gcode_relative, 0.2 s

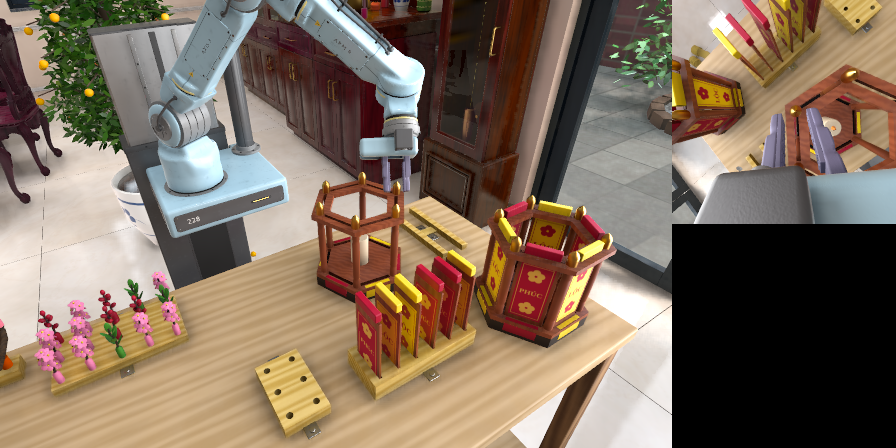R 585 285 243, 52 -31 -79, -51 -86 0, 23. Camera 1103 -141 615, -73 39 -57, 50 87 -4

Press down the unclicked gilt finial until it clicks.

G91 G1 X-9.5 Y5.1 Z8.4 A2.5 B5.1 C4.7 S0.5
